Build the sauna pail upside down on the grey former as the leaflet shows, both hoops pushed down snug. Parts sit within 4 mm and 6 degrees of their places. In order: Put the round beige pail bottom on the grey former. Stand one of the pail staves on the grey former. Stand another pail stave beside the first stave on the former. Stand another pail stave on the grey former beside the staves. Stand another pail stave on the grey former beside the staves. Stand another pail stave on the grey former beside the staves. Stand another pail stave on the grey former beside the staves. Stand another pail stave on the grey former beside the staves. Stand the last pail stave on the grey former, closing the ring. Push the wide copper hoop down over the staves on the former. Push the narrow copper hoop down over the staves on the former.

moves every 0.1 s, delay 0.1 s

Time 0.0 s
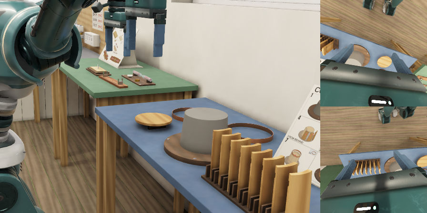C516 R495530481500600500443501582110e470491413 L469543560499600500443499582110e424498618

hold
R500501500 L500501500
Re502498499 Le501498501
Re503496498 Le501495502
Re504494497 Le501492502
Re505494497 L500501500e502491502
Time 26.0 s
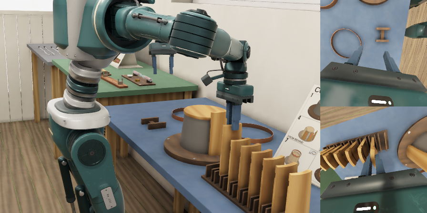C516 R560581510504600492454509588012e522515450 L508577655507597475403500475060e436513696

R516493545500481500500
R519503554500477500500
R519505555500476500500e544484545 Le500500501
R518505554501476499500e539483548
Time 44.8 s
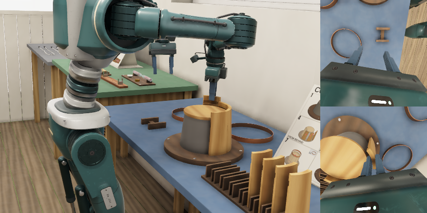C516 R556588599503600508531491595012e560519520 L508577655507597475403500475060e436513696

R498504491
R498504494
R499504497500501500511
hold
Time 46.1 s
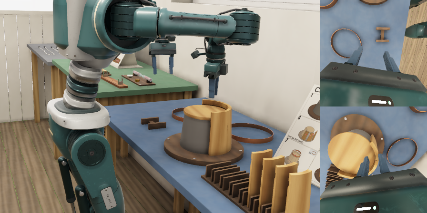C516 R557581588505600507548491587027e560514509 L508577655507597475403500475060e436513696

R511498443500533501500
R511501441499534501500
R511502441499534500500
R511502441499534500503
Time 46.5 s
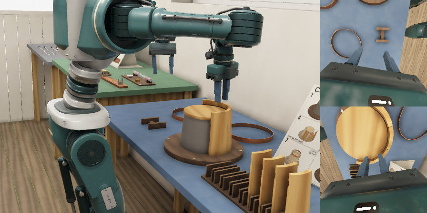C516 R561581563507600505583491555027e554514486 L508577655507597475403500475060e436513696

R511502441499534500500e475499450
R511502441500535501500e470499453
R511501441500535500500e467499455
R511502441499534500500
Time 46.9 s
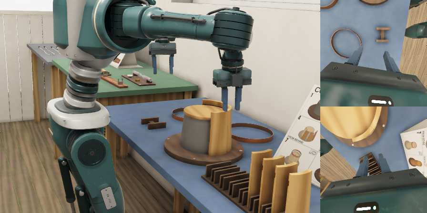C516 R565582538509600501599491507030e541514466 L508577655507597475403500475060e436513696

R511501441499534500500
R511502441499534501503
R511501441500534500500
R511501441500534500500
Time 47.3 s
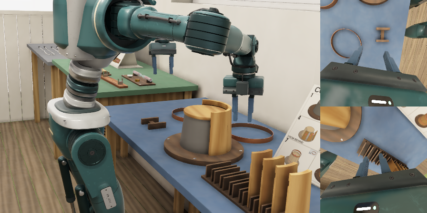C516 R569582513508600497591492459033e525514452 L508577655507597475403500475060e436513696

R511501441499534500500
R511502442499534500500
R510502445499532500500e475502489
R508501455500526500500e481503493
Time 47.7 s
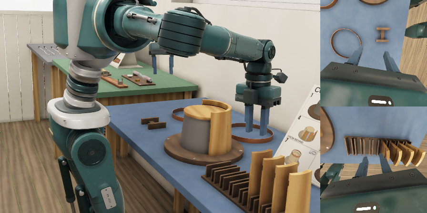C516 R573583489505600493561492421033e513515445 L508577655507597475403500475060e436513696

R506500468500519500500e488502495
R504500482499510500500e495500498
R501501493499504500500
hold
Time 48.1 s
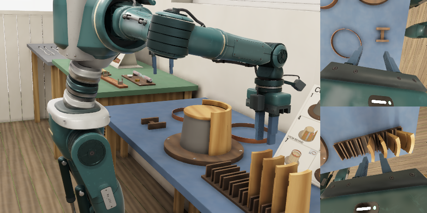C516 R574583480504600492545492411033e509515444 L508577655507597475403500475060e436513696

R500500500
hold
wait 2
R499511501
R499522501
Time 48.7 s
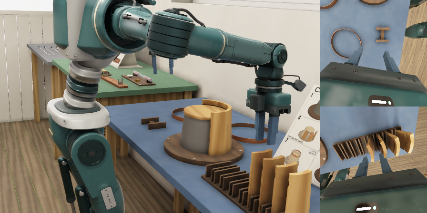C516 R575583480504600492545491411033e510515444 L508577655507597475403500475060e436513696

R500525501
R500520500
R499512500
hold
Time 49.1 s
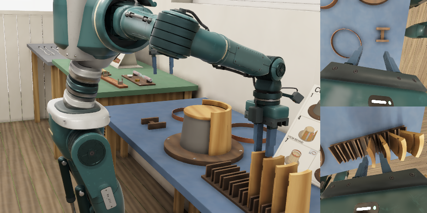C516 R574593480504600492545491411033e512515445 L508577655507597475403500475060e436513696

hold
R501500500500500500467
hold
R500500500
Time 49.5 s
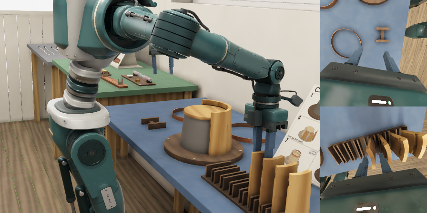C516 R574593480504600492545491411030e512515445 L508577655507597475403500475060e436513696

hold
hold
hold
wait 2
R500485500
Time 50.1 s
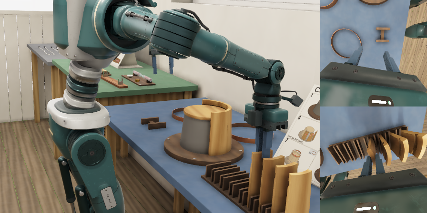C516 R574593480504600492545491411012e512515445 L508577655507597475403500475060e436513696

R500470501
R501461506500497500500
R502463515500492500500
R505476534500482500500
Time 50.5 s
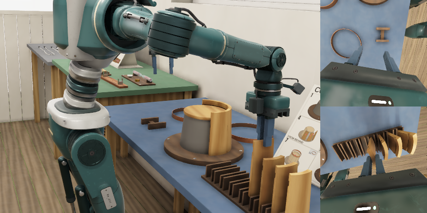C516 R574581481504600492548491413012e510515444 L508577655507597475403500475060e436513696

R506492551500472500500
R507501560500467500500
R507501561500466500500
R507501561501466500500
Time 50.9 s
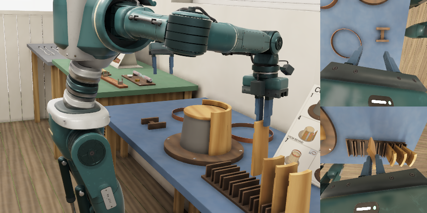C516 R577577502507600494578491438012e525514452 L508577655507597475403500475060e436513696

R507501561501467500500
R507501561501467500500
R507501561500467499500
R507501561500467499500
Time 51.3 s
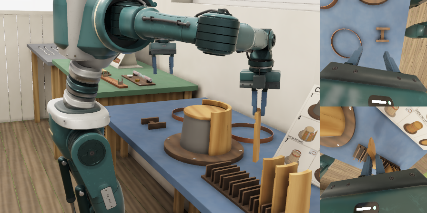C516 R581578528508600498598492482012e541515466 L508577655507597475403500475060e436513696

R507501561501467500500
R507501561501467500500
R507501561501467499500
R505500561500467499500e522485552 Le500500501
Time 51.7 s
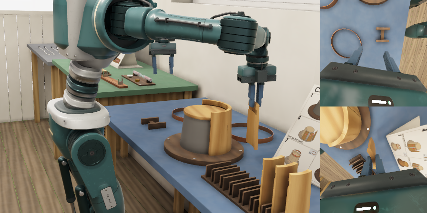C516 R584578554508600502595492530012e553517485 L508577655507597475403500475060e436513696

R503500561500466499500
R499499561501466499500
R492502560501466500500
R485500558501466500500
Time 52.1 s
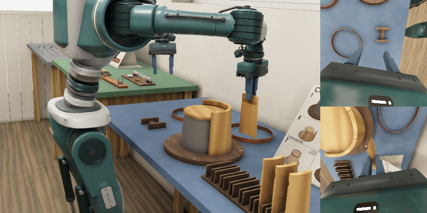C516 R585579579506600506570492571012e559514507 L508577655507597475403500475060e436513696

R476499555501466500500
R467499550501466499500
R459500543501466499500
R451502532500465500500
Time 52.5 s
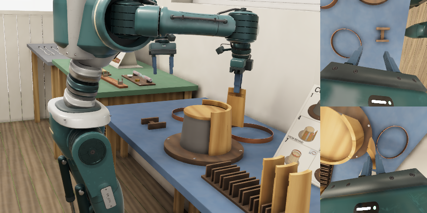C516 R574578602502600508527491596012e560515525 L508577655507597475403500475060e436513696

R444503521500464500500
R440505509500465500500e498500512
R442507498500468500500e499500506
R453511486500476501500e501502495
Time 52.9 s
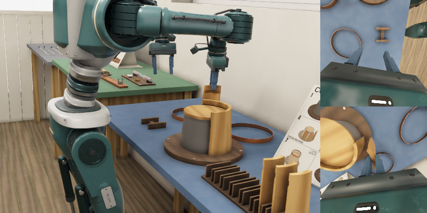C516 R551580610499600508477492597012e559516531 L508577655507597475403500475060e436513696

R467514477500484501500
R481515475500491501500
R489513479500495501500
R495508487
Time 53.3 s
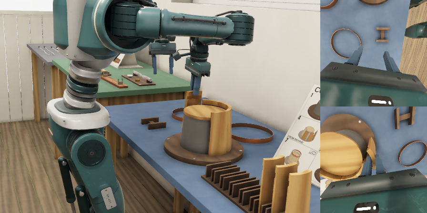C516 R538586601496600508456491590012e560518525 L508577655507597475403500475060e436514696

R498503494500499500500
R500501498
hold
hold
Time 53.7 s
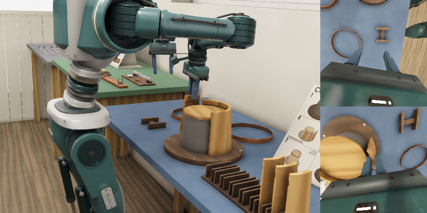C516 R537587599496600508455491589012e560518523 L508577655507597475403500475060e436514696

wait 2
R503504496
R505507492499501499500
R506507490
R505504492
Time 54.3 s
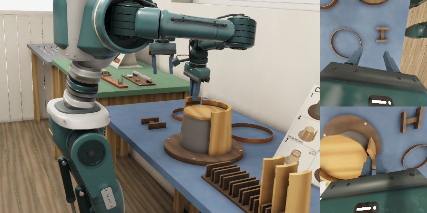C516 R538589597496600507455492589012e560519522 L508577655507597475403500475060e436514696

R503504494
R502504497500500500511
R501503499
hold
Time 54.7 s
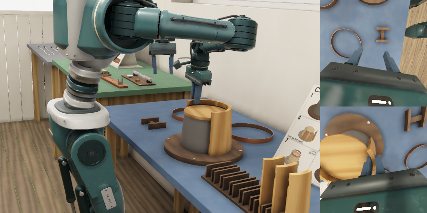C516 R540591595497600507456492589012e560520519 L508577655507597475403500475060e436514696

hold
hold
hold
hold
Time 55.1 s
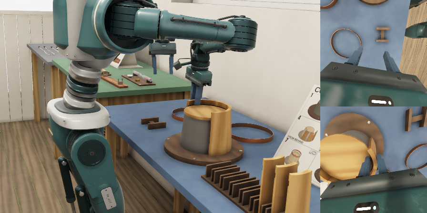C516 R540591595497600507456492589023e560520519 L508577655507597475403500475060e436514696

hold
hold
R500485499
R501472496500500500504
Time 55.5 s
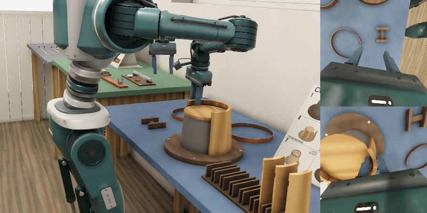C516 R540589595497600507456492589023e560519519 L508577655507597475403500475060e436514696

R506473480500501499500
R511483462499502499500
R515492448498503500500
R517498444498503500500
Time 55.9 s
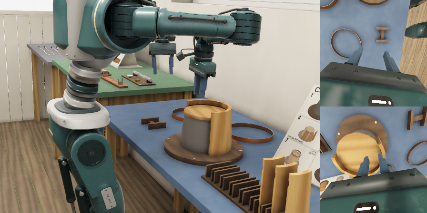C516 R544581581498600506458494590027e559514504 L508577655507597475403500475060e436514696

R517502442497503499500e487496443
R517502442497503499503e482496444
R517501442498503499500e476498444
R517501442498503499500e472500446
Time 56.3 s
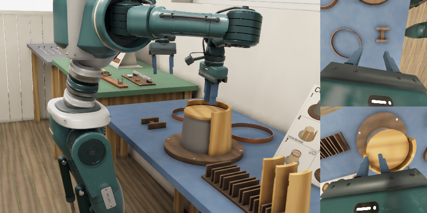C516 R550581559499600503461496592030e554513486 L508577655507597475403500475060e436513696

R517501443497503499500e469501451
R517502443497503499500e467502455
R517502442497503499500e464502458
R517501442
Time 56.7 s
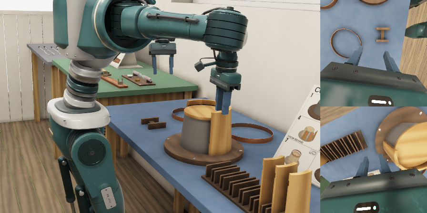C516 R556582535500600500465500594030e540514465 L508577655507597475403500475060e436513696

R518501442498503499500
R518501443497503499503
R518501443497503499500
R517501442497503499500
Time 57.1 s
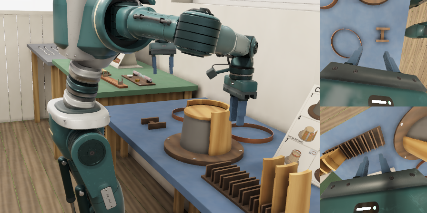C516 R563582511501600497469503595033e523515451 L508577655507597475403500475060e436514696

R517502442497503499500
R518501442498503499500e474503489
R518501443498503499500e478504492
R516501445497503499500e484503494
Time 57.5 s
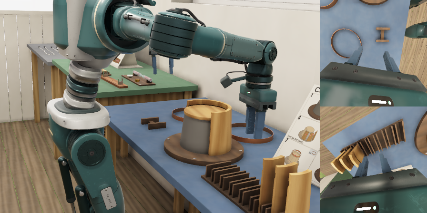C516 R571583483502600494474506596033e509516444 L508577655507597475403500475060e436514696

R513501456e491501497
R509501468498501499500
R506500483499501499500
R503500493
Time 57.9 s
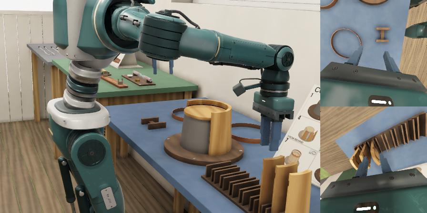C516 R575583469502600492476508597033e505516443 L508577655507597475403500475060e436514696

hold
hold
hold
R500512500
R500523500
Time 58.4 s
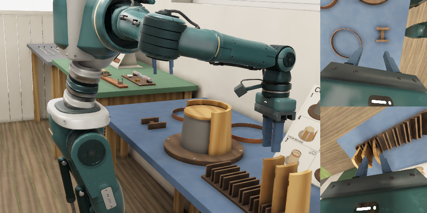C516 R575585468502600492476509597033e506516443 L508577655507597475403500475060e436514696

R500526500
R500520501
R500512500
R500504500
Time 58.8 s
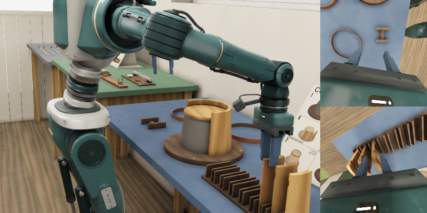C516 R575593468502600492476509597033e508515444 L508577655507597475403500475060e436514696

hold
R500500500500500500467
R500500500
hold
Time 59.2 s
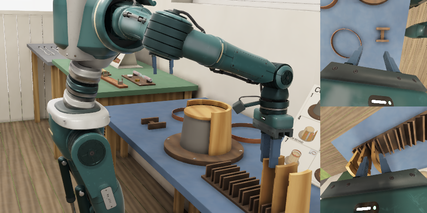C516 R575593468502600492476509597022e508515444 L508577655507597475403500475060e436514696

hold
hold
hold
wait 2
R500484500
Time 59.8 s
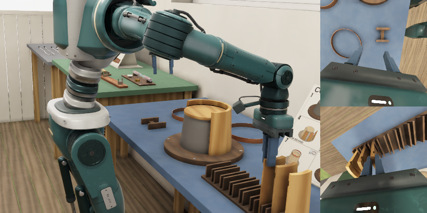C516 R575593468502600492476509597010e508515444 L508577655507597475403500475060e436514696

R499469501500501500500
R495461507500504500500
R490464516500509500500e494504499
R479477533500519500500e497504499
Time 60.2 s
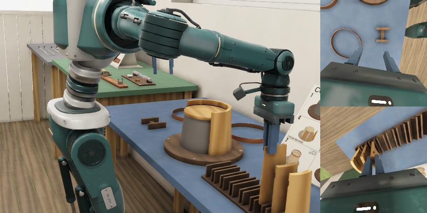C516 R574581470502600491480509598010e505516443 L508577655507597475403500475060e436514696

R470492546499528500500e504500501
R465500553499532501500e511499504
R464502554499532501500e517499506
R464502554500532501500e522499509
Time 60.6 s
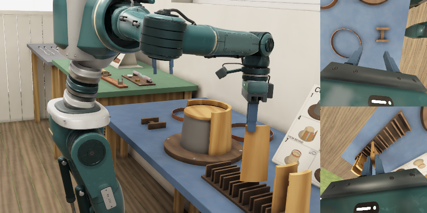C516 R562577489499599489519511598010e509516444 L508577655507597475403500475060e436514696

R463502554500533501500
R463501555499533501500
R463501555499533501500
R463501555499533501500
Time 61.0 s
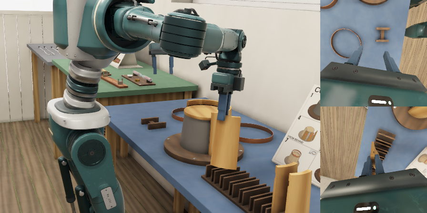C516 R547578512495599489561512578010e523515450 L508577655507597475403500475060e436514696

R463501555499533501500
R463501555499532502500e549497544
R464501555499532502500e548497551
R464502555499533501500e543498558
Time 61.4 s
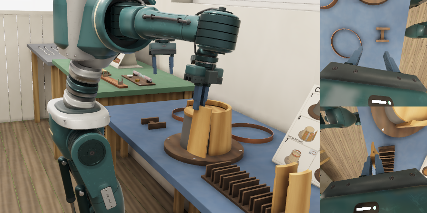C516 R533578535490599491590513542010e543513468 L508577655507597475403500475060e436513696

R465502556499533501500e539501564
R470502558500534501500e532503567
R476503561501534500500e525503568
R485505564502535498500
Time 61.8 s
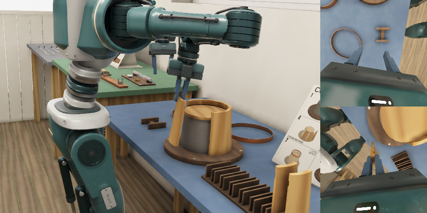C516 R520579559487599496599513496010e557514495 L508577655507597475403500475060e436514696

R493507564502534496500
R505511555502527497500
R516515543502519498500
R522516528502511499500
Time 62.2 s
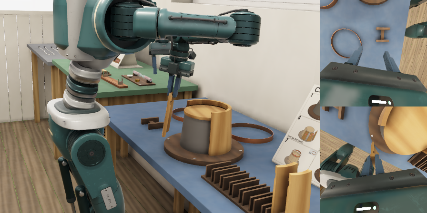C516 R519582582491600503589509456010e560517516 L508577655507597475403500475060e436514696

R521515517501506499500
R514509509
R506504504
R502502502
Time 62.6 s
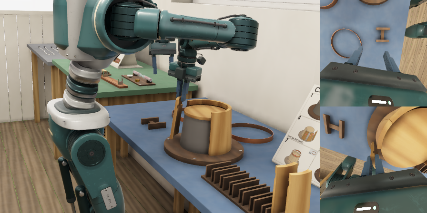C516 R527587588493600505585508449010e560519518 L508577655507597475403500475060e436514696

hold
hold
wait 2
R505503498
R510506497499501500500
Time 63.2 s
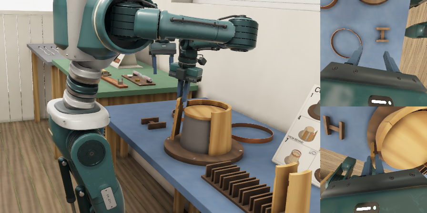C516 R527588589493600505585508449010e560520517 L508577655507597475403500475060e436514696

R512506496
R510504497
R506503498500500499500
R503504499500500499513
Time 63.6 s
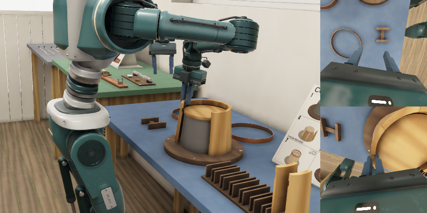C516 R531590587493600504585508448010e560521515 L508577655507597475403500475060e436514696

R502503500
R501501500
hold
hold
